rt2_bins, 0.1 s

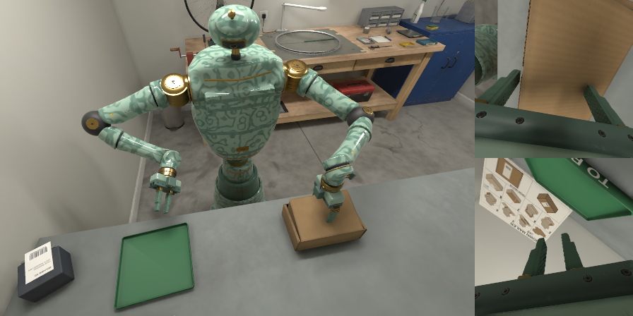R 401 -357 123, 95 -19 -25, -7 65 -75, 25. L 506 221 102, 4 1 -100, 100 -1 4, 103. Base. Camera 882 -158 824, -69 12 -72, 20 98 -3

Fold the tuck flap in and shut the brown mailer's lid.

0 126 104 129 116 130 128 193 127 128 127 128 133 128 18 128 128 128
